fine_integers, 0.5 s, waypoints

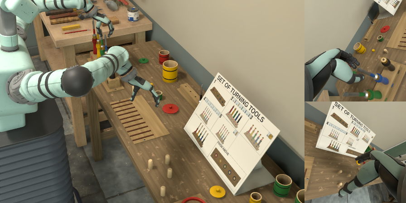R 463 -323 265, 0 0 -100, 78 -63 0, 81, tips 13 -10 103, 18 89 104, 3 90 105. L 506 279 265, 1 -1 -100, -93 36 -1, 25, tips 13 -21 105, 20 -58 105, 5 -58 105. Base. Camera -10 -1464 1146, 33 74 -58, 91 -41 0
46280,-32283,26544,-28329,-13511,-4,8060,1264,-1036,10330,1782,8898,10428,341,8962,10528,50600,27888,26541,-17700,25893,-203,2470,1257,-2069,10457,1954,-5785,10533,542,-5813,10523,0,0,0

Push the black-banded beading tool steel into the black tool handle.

46342,-32279,26486,-28317,-13505,6,8060,1258,-1031,10331,1784,8896,10429,337,8961,10529,64696,23811,27408,-16992,25006,-2396,2470,1257,-2072,10468,1950,-5779,10535,555,-5856,10516,-2,-3,0
